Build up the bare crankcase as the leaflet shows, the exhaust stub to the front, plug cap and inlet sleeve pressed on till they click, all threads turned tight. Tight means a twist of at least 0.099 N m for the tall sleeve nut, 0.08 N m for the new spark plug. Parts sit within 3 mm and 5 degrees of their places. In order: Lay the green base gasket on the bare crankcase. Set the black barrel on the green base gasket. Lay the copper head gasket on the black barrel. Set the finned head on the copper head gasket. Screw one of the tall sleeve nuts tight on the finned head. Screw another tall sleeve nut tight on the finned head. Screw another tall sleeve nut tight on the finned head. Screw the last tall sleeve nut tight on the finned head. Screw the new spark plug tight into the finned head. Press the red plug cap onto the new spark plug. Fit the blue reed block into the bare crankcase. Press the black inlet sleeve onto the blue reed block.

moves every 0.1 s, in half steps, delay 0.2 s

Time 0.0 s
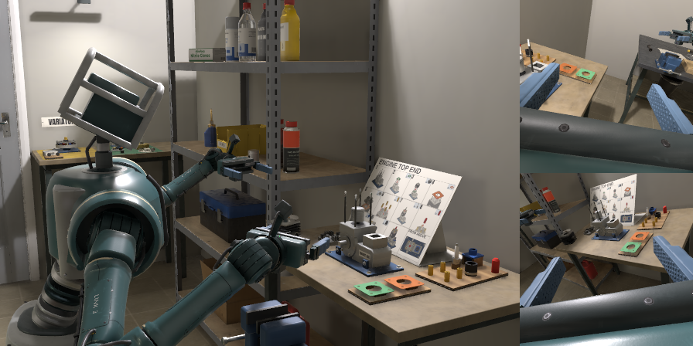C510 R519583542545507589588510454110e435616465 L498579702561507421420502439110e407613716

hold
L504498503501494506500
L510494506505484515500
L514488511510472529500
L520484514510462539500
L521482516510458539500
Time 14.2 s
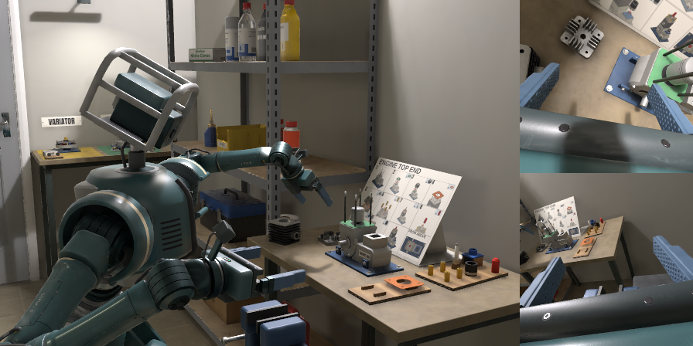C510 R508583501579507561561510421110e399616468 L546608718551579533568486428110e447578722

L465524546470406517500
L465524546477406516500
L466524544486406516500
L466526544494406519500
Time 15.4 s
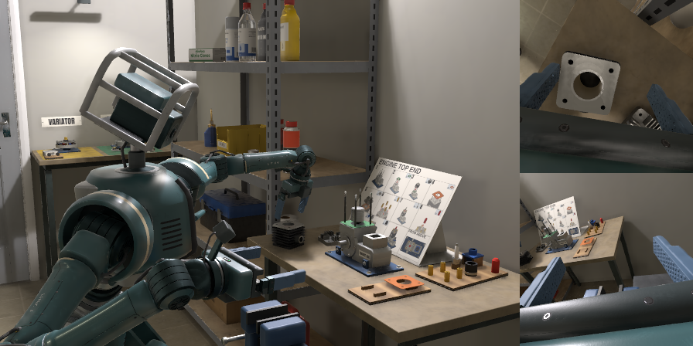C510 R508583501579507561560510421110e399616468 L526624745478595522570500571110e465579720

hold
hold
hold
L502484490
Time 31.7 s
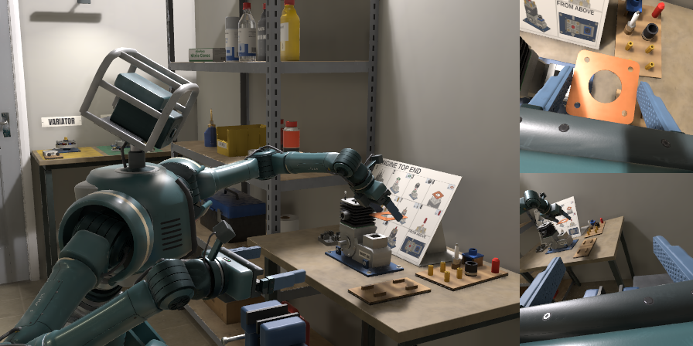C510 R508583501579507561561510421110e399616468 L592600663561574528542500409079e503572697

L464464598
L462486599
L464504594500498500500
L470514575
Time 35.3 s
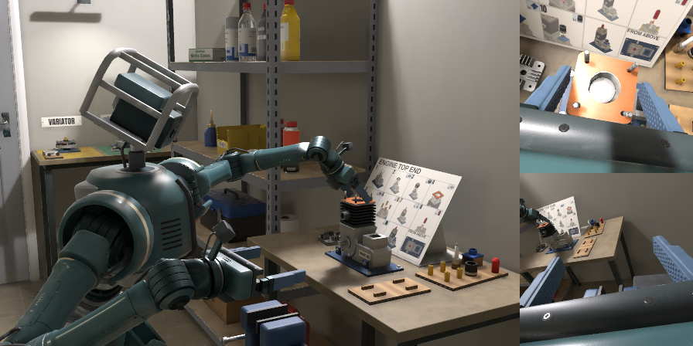C510 R508583501579507561560510421110e399616468 L578599699561574528542500409089e479577715

L499498498
L491484495
L480466492500500500511
L461448497
L443444506
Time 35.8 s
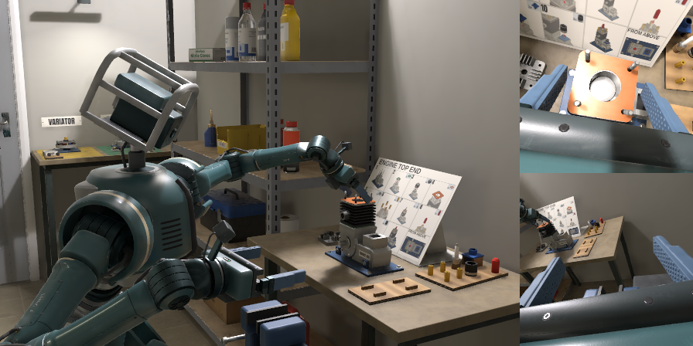C510 R508583502579507561560510421110e399616468 L577597699561574528542500409092e478577716

L426464532500504500500
L418494556500506500500
L427526574
L443548579501504502500
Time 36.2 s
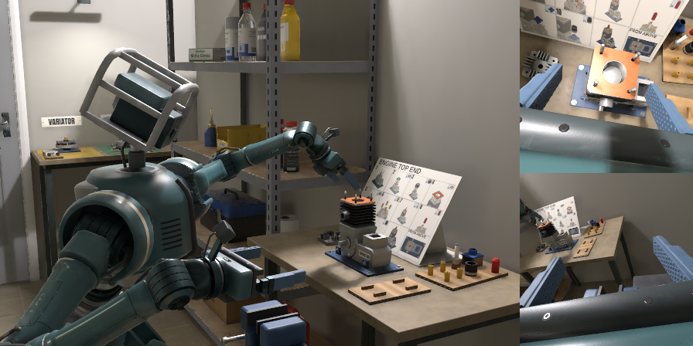C510 R508583501579507561561510421110e399616467 L566588701562573528541500409103e471578718

L461566579501506502500e417528507
L475574581500506500500e432528502
L488580580e446518500
L499584576500504500500
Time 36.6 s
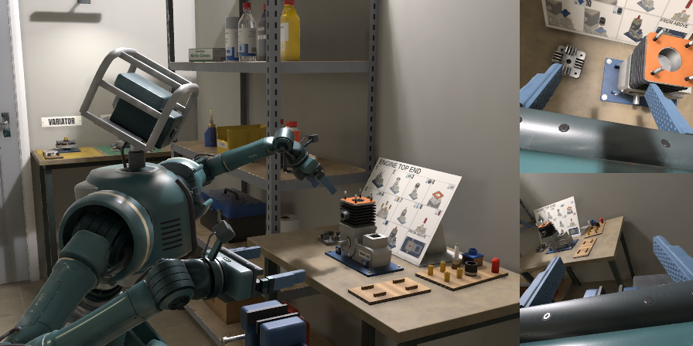C510 R508583501579507561561510421110e399616468 L553597717563574525537501407103e451584722

L508588567500506500500
L517590563
L526586549500504500500
L534580537500504500500
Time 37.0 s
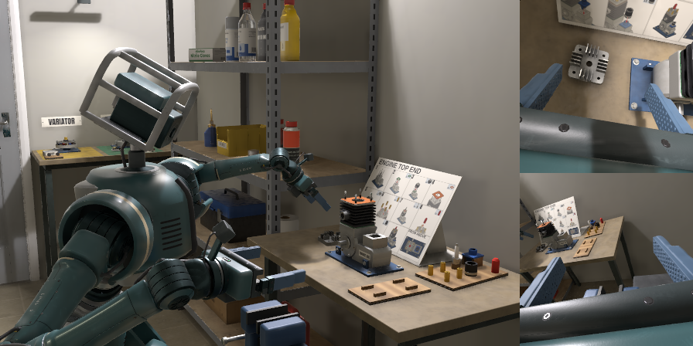C510 R508583501579507561561510421110e399616468 L552618735564574523533500406103e443586722

L529562523e536500500
L522542514500502500500
L512520505
L504506503
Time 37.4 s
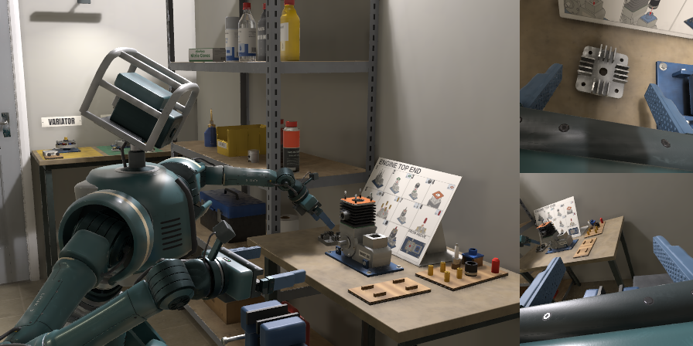C510 R508583502579507561560510421110e399616468 L558632742564574521531500405103e448585722

hold
hold
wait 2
L501500497
hold
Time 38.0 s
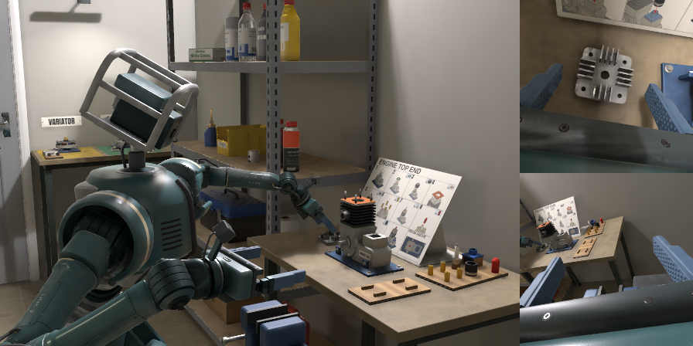C510 R508583501579507561560510421110e399616467 L559634743564574521531500405103e450585722

hold
hold
L511516504
L521532507500500500487
L527540509
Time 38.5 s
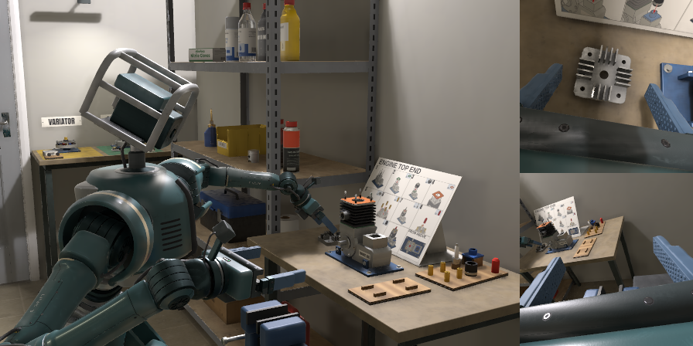C510 R508583501579507561560510421110e399616467 L559634743564574521531500405103e450585722

L527540509
L523536506
L518528505
L509516505
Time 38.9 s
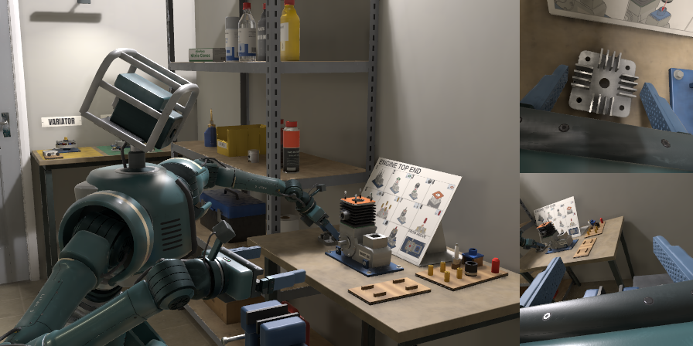C510 R508583501579507561560510421110e399616467 L565642745564574521531500405090e457583721

hold
hold
L499498498502500499481
hold
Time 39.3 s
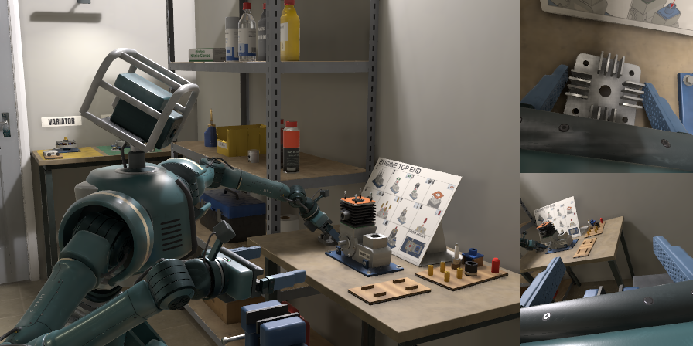C510 R508583501579507561560510421110e399616467 L567646745564574521531500405090e461583721

L500500500
hold
hold
hold
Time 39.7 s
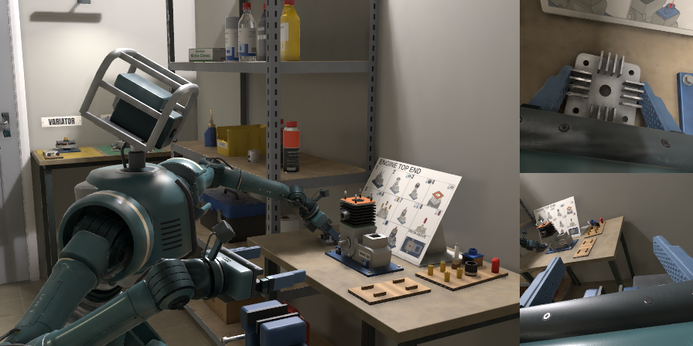C510 R508583501579507561560510421110e399616467 L567646745565573521531501405080e461583721

hold
hold
L501502502
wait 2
L500478500
L501452497
L506418490499498498500
L507396483499496498500
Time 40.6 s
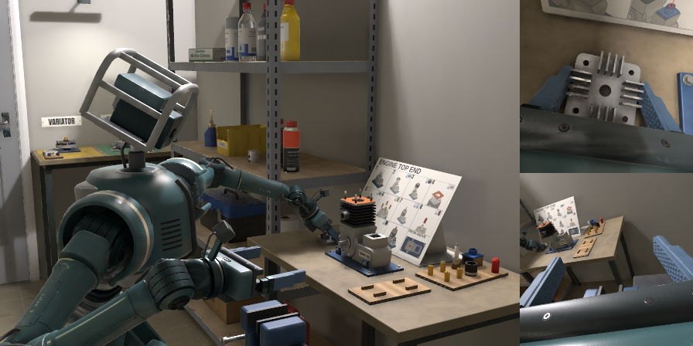C510 R508583502579507561560510421110e399616467 L567645746564574521531501405080e460583721

L510386475500496500500
L512386470500494500500
L515388462500494500500
L516390454
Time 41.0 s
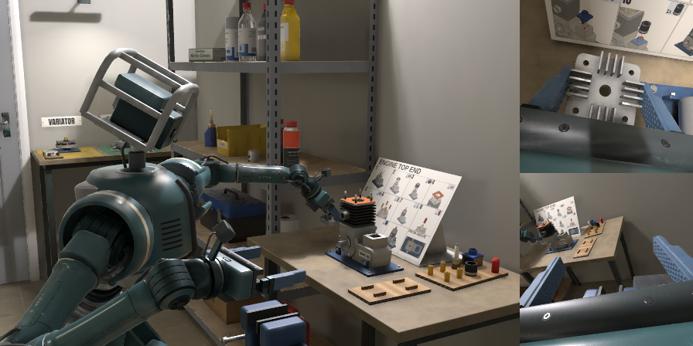C510 R508583502579507561560510421110e399616467 L568625742564573522533500406080e458583721

L516394446500496500500
L516400437499494498500
L518418422501494497500
L519438408502496499500
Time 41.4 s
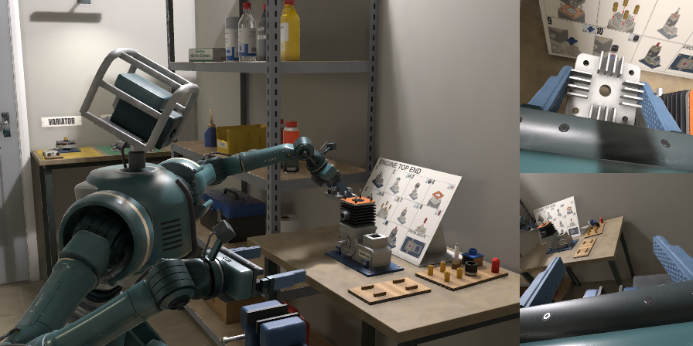C510 R508583502579507561560510421110e399616467 L572599731563574525537500407080e466580720

L523468397500496500500e548478481
L525490396500496500500e546476480
L522508413500496500500e538478481
L516512437e529488486
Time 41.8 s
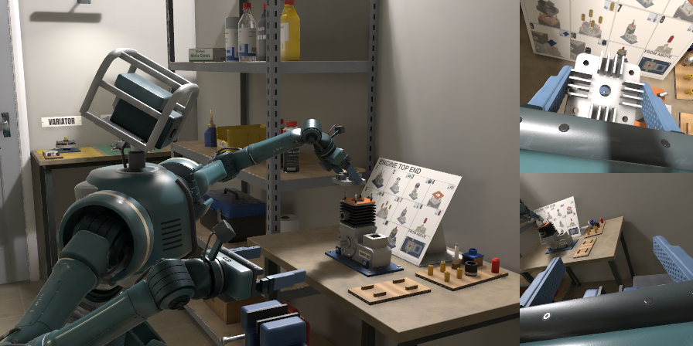C510 R508583501579507561560510421110e399616467 L575588714562573527540500408080e474577717

L508508467
L502504490500500500500
hold
hold
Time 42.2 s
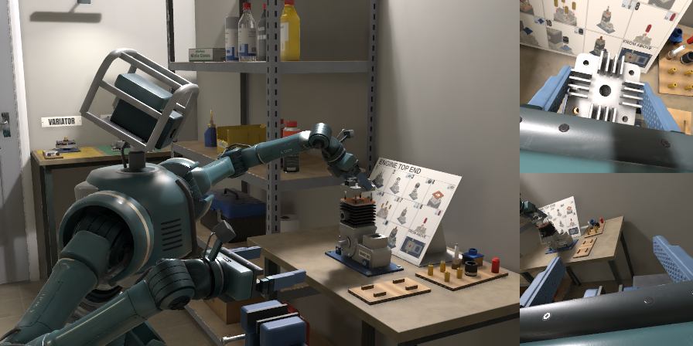C510 R508583501579507561560510421110e399616467 L579590700562573529542500409080e481574714

hold
L500498500
L500496500
hold
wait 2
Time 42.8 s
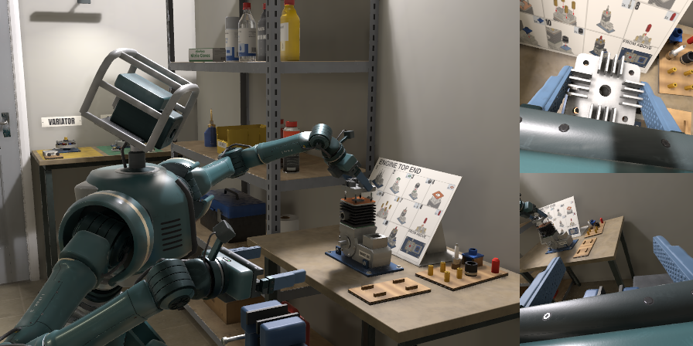C510 R508583502579507561560510421110e399616467 L579590700562573529542500409080e481574714

L500500500
L500504500
L500510500502498499500
L497512499
L497510499
L500510500
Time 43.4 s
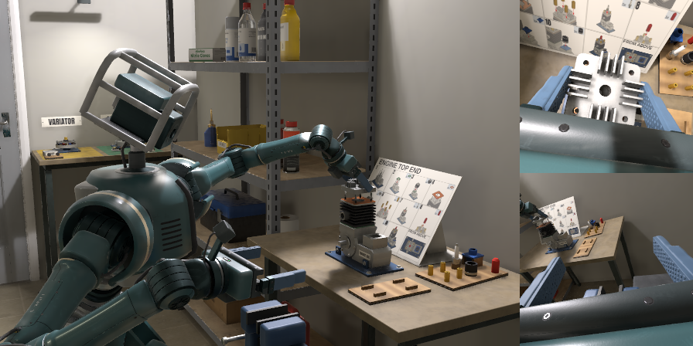C510 R508583502579507561560510421110e399616467 L579591700562573529542501409080e481574714

L500510500
L500510500
L500508500
L500510500
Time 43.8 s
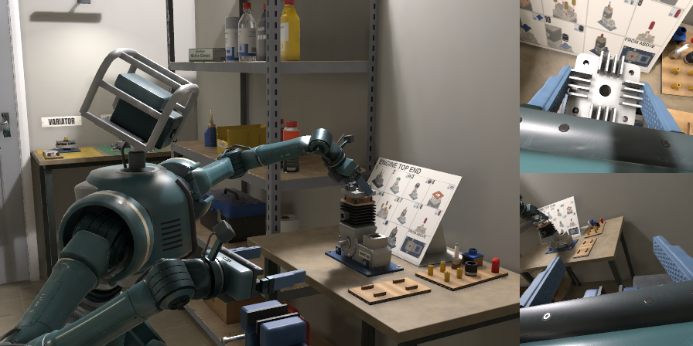C510 R508583502579507561560510421110e399616467 L579594700562573530542501409080e480575715

L497510499
L497510499
L500510500
L500510500
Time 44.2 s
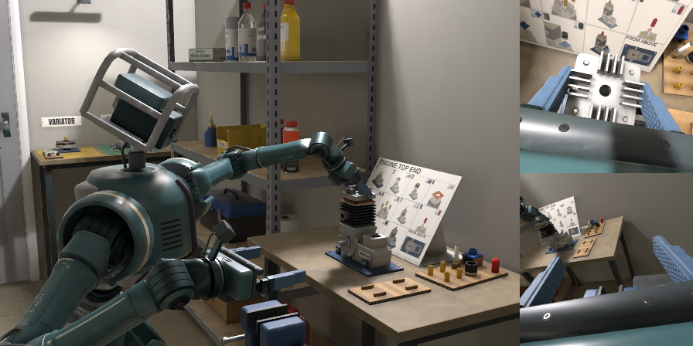C510 R508583502579507561560510421110e399616467 L579596700562573530542501409080e479575715

L500508500
hold
hold
L500498500
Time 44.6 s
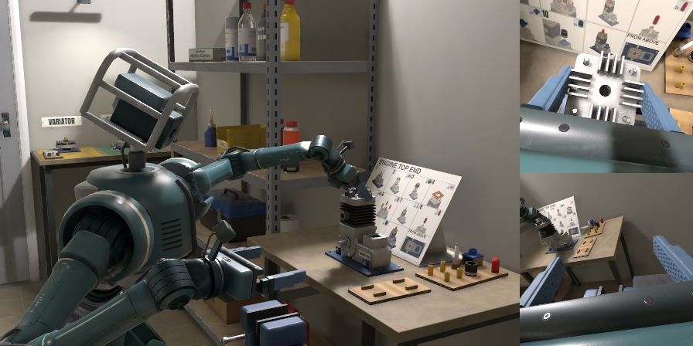C510 R508583502579507561560510421110e399616467 L579598700562573529542501409080e479576715

hold
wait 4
L499500498500500500515
hold
hold
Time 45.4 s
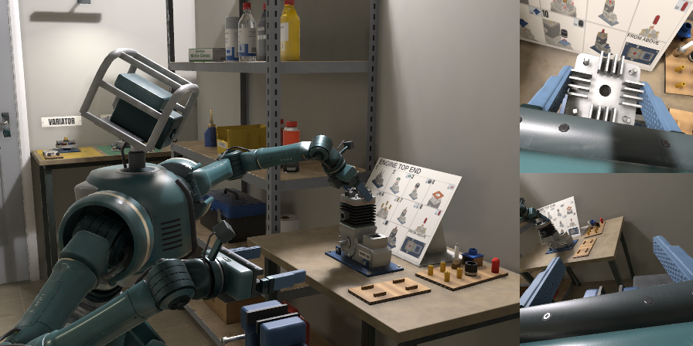C510 R508583502579507561560510421110e399616467 L579598700562573530542501409081e479576715

hold
L496492500
L488476495
L478458491
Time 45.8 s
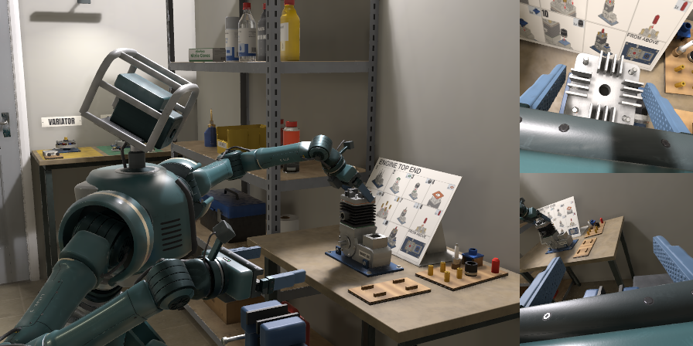C510 R508583501579507561560510421110e399616467 L579598700562573530542501409095e479576715

L465444488500498500500
L445442493498496501500
L422452500498492501500
L406470508498490501500
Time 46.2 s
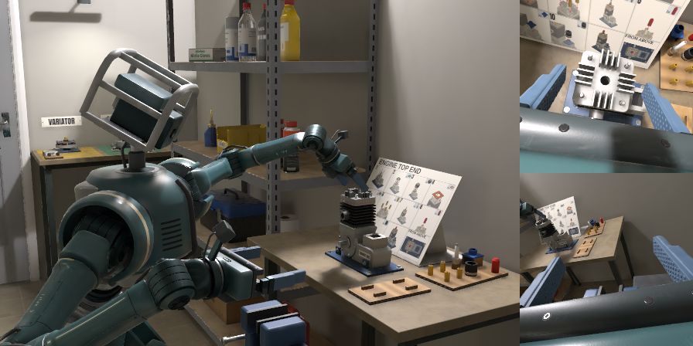C510 R508583501579507561560510421110e399616467 L571587698561573530543500410095e477575716

L398482514498488501500
L400494518499488503500
L404502518499490503500
L417510516499490503500
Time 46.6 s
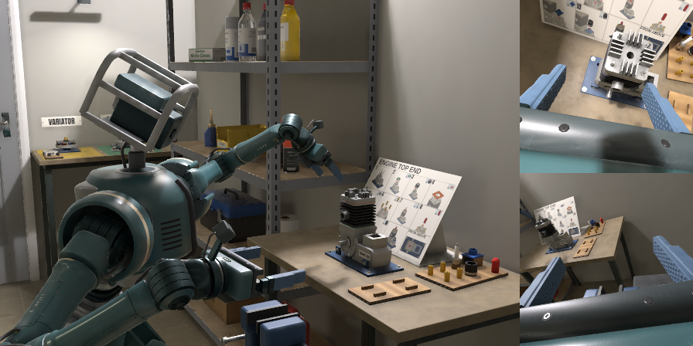C510 R508583501579507561561510421110e399616467 L553582700559573533550499413095e469578719

L437516513
L461516508501496502500e472522502
L484508503
L496502502500498500500
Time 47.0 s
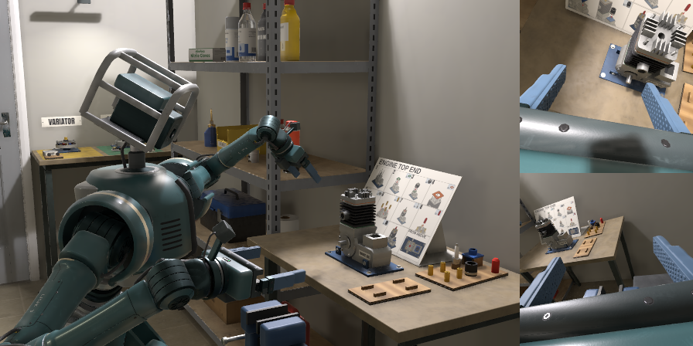C510 R508583501579507561561510421110e399616467 L537584703557574536554500416095e457584721

hold
hold
R500498500 L500498500
R500488500e500488500 L500488500e502488499
R500474500e500474500 L500474500e502474499
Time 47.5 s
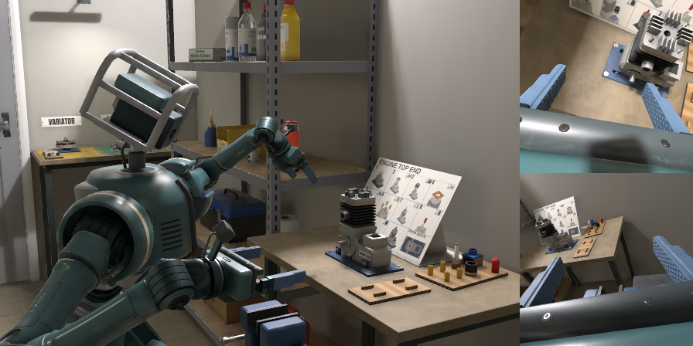C510 R508583501579507561560510421110e399616467 L536585703556574537555500417095e456585722

R500464500e500462500 L502464499e500462500
R500454500e501456497 L500454500e504458500
R500450500e503454496 L500450500e506456499
R500456500e502458499 L500456500e502458499
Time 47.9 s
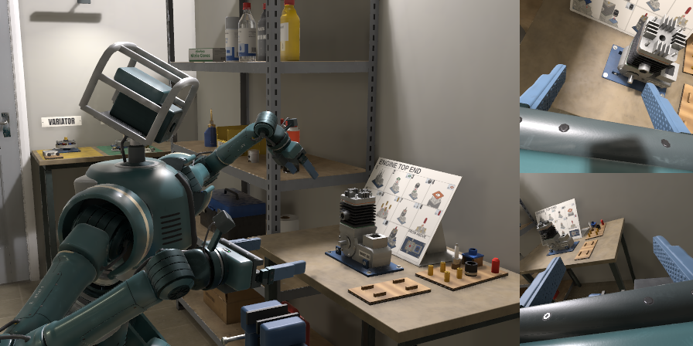C510 R508578502579507561561510421110e399611467 L536580703556574537555500417095e456581721

R500458500e500458500 L500458500e500458500
R500456500e500458500 L500456500e500458500
R500456500e500458500 L500456500e500458500
R500458500e500458500 L500460500e500458500
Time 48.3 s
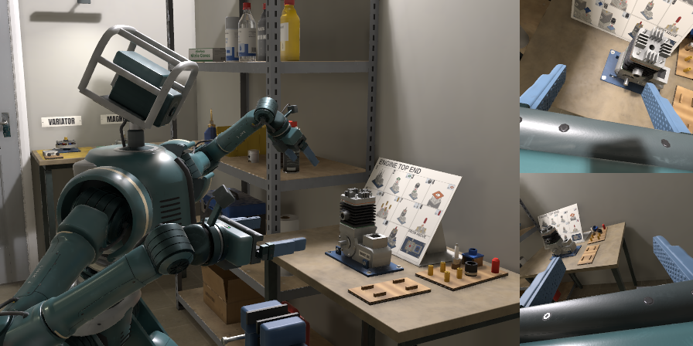C510 R508568501579507561561510421110e400601467 L536570703556574537555500417095e457571721

R500462500e498460501 L500462500e498460501
R500462500e498462501 L500462500e498460501
R500462500e501462502 L500462500e498460501
R500458500e500458500 L500456500e500458500
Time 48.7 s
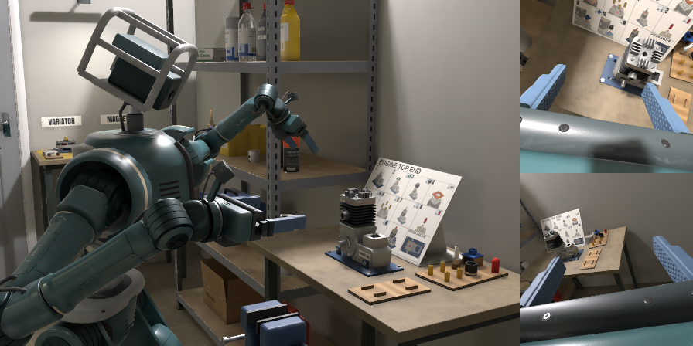C510 R508558501579507561560510421110e400590467 L536560703556574537555500417095e457560721

R500458500e500458500 L500456500e500458500
R500460500e500460500 L500460500e500460500
R500462500e498462501 L500464500e498462501
R500468500e497464504 L500470500e496464500
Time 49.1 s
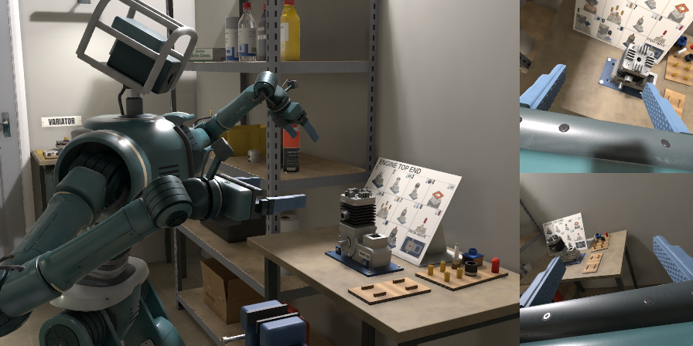C510 R508549501579507561560510421110e400581467 L536551703556574537555500417095e457551721

R500480500e496474506 L500478500e494470501
R500492500
hold
L500500500
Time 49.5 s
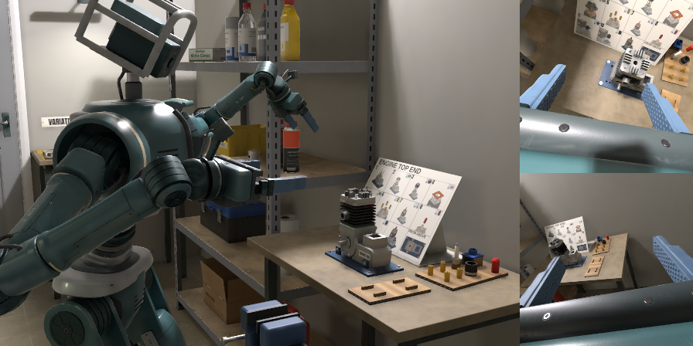C510 R508543501579507561560510421110e399576467 L536545703556574537555500417095e456546721

R500498500
hold
hold
B502500505
B504500513
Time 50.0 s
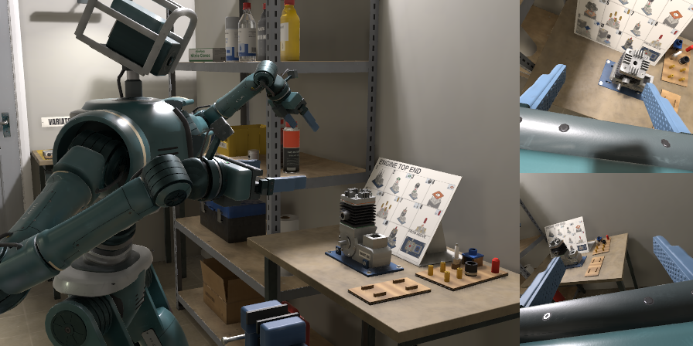C510 R508543501579507561560510421110e399576467 L536545703556574537555500417095e456545721

B507501521
B510502529
B514502538
B516502546
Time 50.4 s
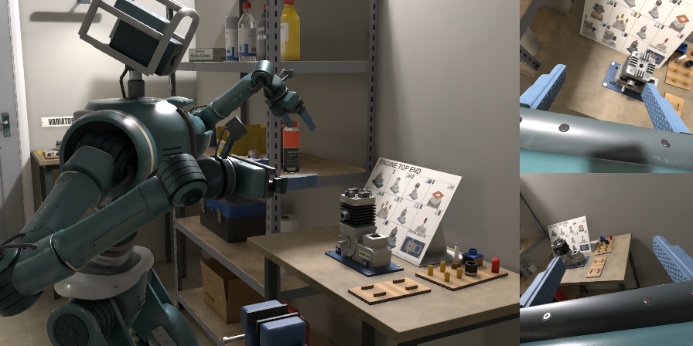C510 R514543505576507565564510424110e405576467 L533545707554574540559500419095e453545722

B518502552
B520503558
B522504564
B524504569
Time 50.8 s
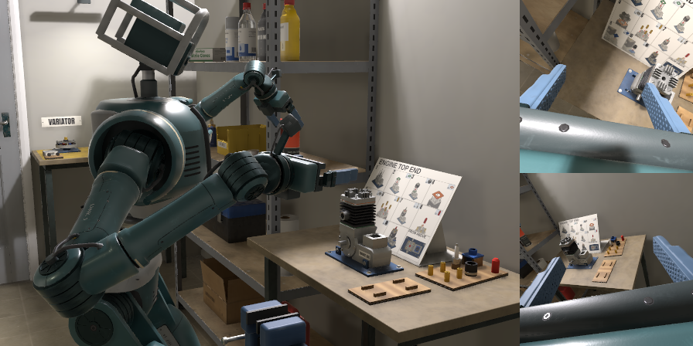C510 R532543518566507575574510434110e428576465 L523545722548574547570500428095e442545725

B526504574
B527504578
B528505581
B528505582
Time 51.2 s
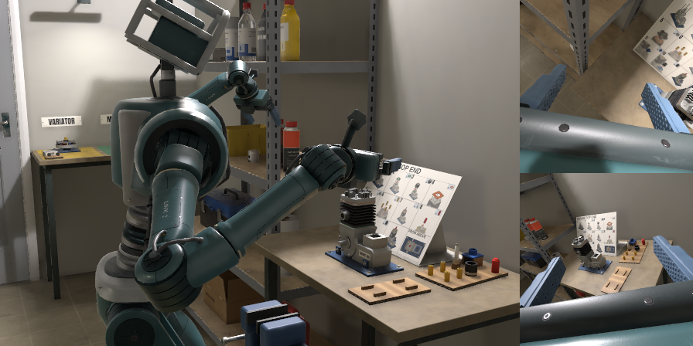C510 R556543543549507587586510451110e464576468 L504545740537574556583500445095e425545726

B529505583
B529505583
B528505583
B528505582
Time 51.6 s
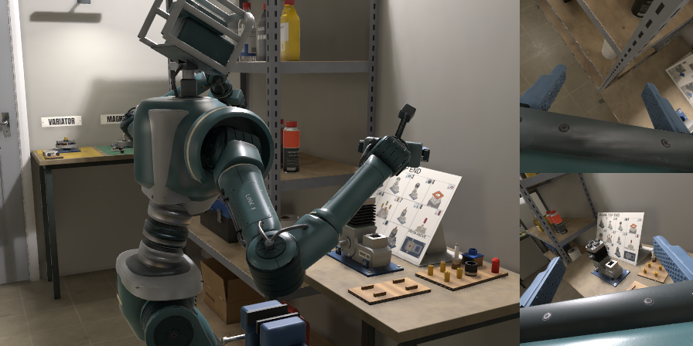C510 R576543577526507596596510473110e505576482 L477545755523574563594500467095e404545722

B527505579
B526505575
B525504572
B523503566
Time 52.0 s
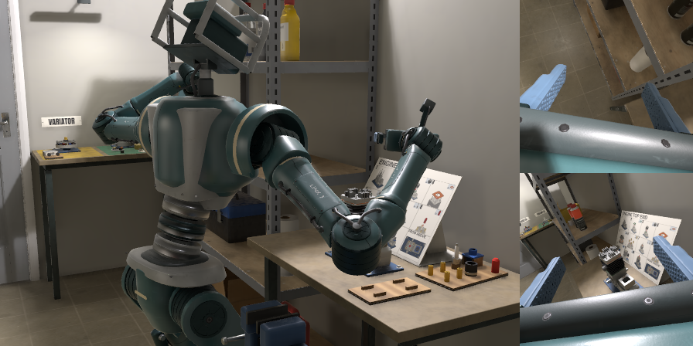C510 R587543615502507600599510497110e541576505 L448545763507574567600500490095e385545714

B521503561
B519503555
B517503548
B514502540
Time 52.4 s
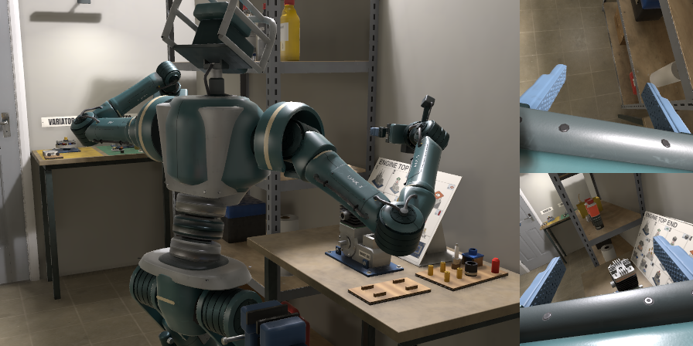C510 R589543649481507598598510519110e571576537 L422545765492574567599500512095e369545701

B511501533
B508501525
B506501517
B503500508
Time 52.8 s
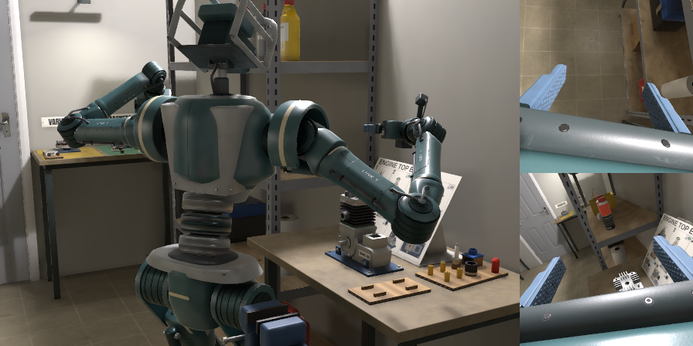C510 R588543664472507596596510528110e579576549 L410545764486574566598500521095e364545696

hold
hold
hold
hold
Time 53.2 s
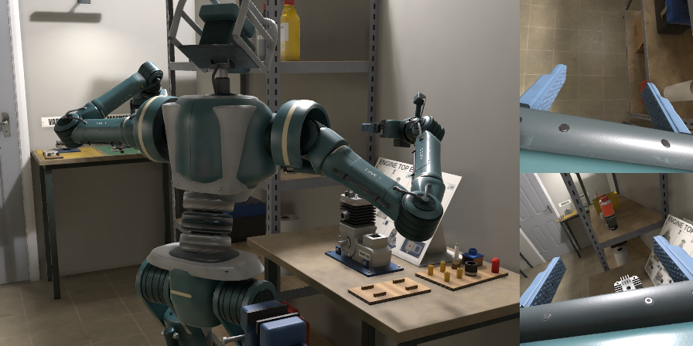C510 R587543667470507595595510530110e582576554 L408545763484574566597500523095e363545694

hold
hold
R513526494493498481460
R527554487486496462460
R539582481478490446460
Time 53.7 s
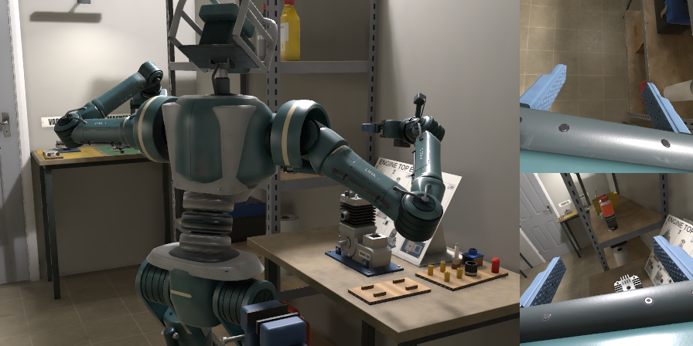C510 R587543667470507595595510530110e582576554 L408545763484574565597500523095e363545694

R547598477473484435460
R552606474470478430460
R553608472470474430460e516466497
R551610473469470433464e521456497
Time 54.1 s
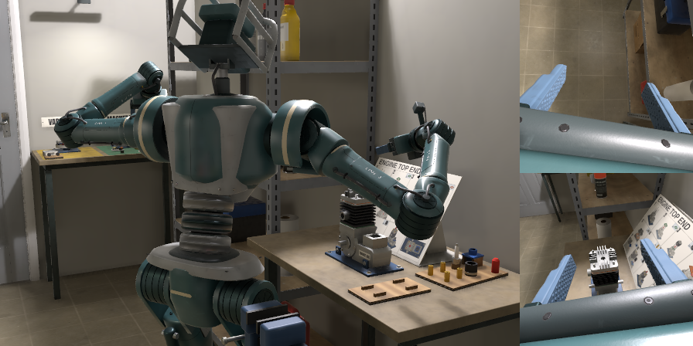C510 R595559664470532590591480537077e582574553 L408545763484574565597500523095e363545694

R550608471466464436500e525452501
R552608470466458439500
R552604470466456443500
R545594473468456453500
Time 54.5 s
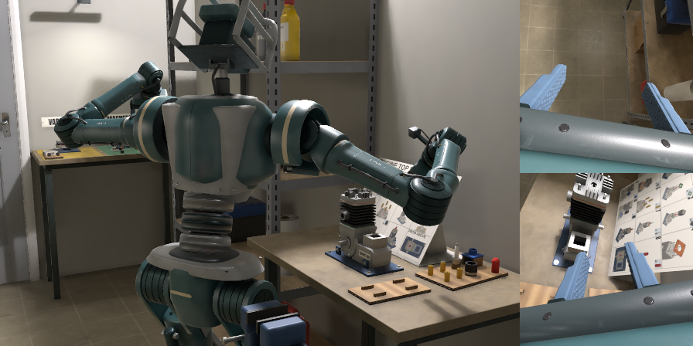C510 R606582658475564573561452563041e587566553 L408545763484574565597500523095e363545694

R540582476472458460500
R535572476473462467500
R532562475476468474500e536350560
R531554478479472479500e526388572
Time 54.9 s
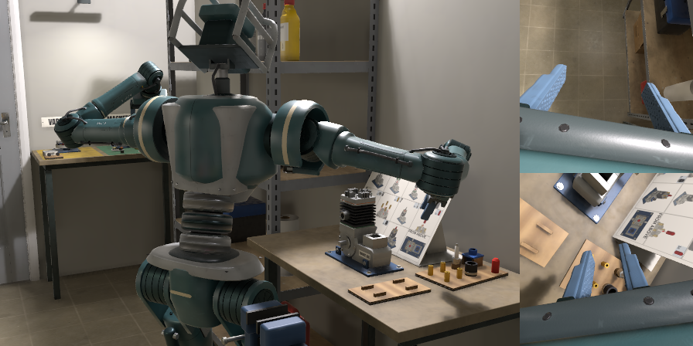C510 R615603652483586548518455587032e594551557 L408545763484574565597500523095e363545694

R523554484480472483500e522430576
R530558483477466480500
R536574478469456477500
R537582475465452479500
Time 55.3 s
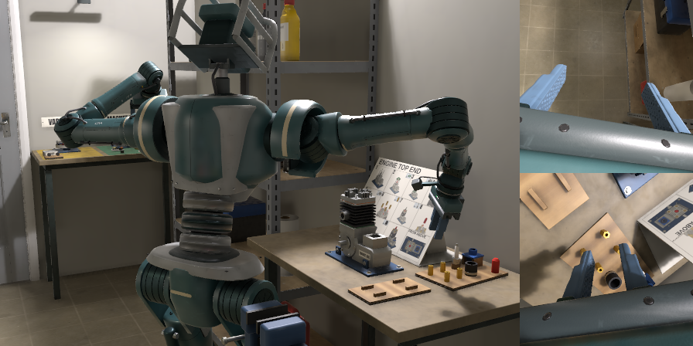C510 R622615647489595530490469595032e600526572 L408545763484574566597500523095e363545694

R530570479468458485500
R522548485477470489500
R510522493490486494500
hold
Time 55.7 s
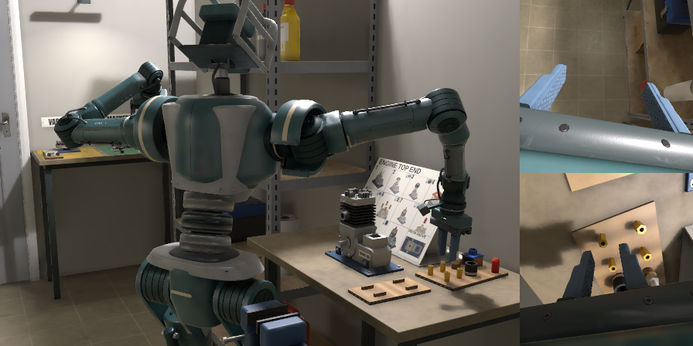C510 R629631643498600505457495590032e604524592 L408545763484574565597500523095e363545694

R499500498500500500500
hold
hold
hold
R504498498
